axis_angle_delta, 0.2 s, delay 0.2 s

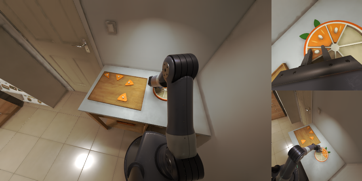R 597 173 37, 62 -26 -74, -39 -92 0, 33. Base. Camera 8 182 699, 54 22 -81, 38 -92 0

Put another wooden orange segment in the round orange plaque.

position: -0.1 0.4 1.8; rotation: 0.20 -0.63 0.75 0.6
